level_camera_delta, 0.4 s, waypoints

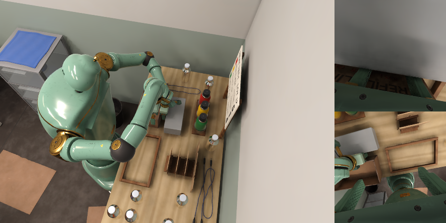R -37 981 563, 0 100 0, -18 0 -98, 110. L 11 1295 735, -1 100 0, -19 0 -98, 64. Base. Camera 1355, 2 87 50, 100 -2 0

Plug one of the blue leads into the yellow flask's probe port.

R501501500500500500500 L521506496500501500499 B500500500
